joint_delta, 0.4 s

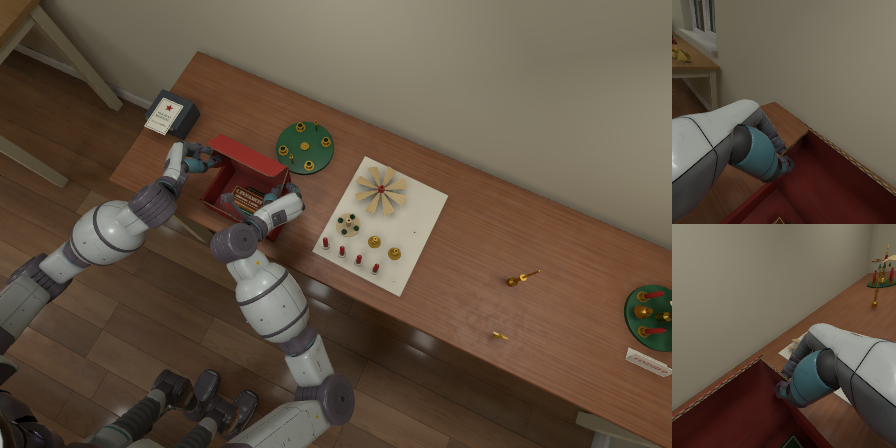R joints 54 25 -45 117 -7 -92 118, 753 -60 985, 60 39 -69, 55 -84 0, 0, tips 23 49 153, 24 70 155, 9 56 78. L joints 45 29 -31 120 -4 -85 109, 751 163 984, 61 -39 -69, -54 -84 0, 0, tips 24 -50 153, 24 -73 156, 9 -55 79. Torso joints 494. Base. Camera 428 -371 2057, 26 13 -96, 43 -90 0

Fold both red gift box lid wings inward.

R458515476521415553541501t501510496i503484495m500499501 L445512490522426575539500t498491497i504521493m500500500 B500500500
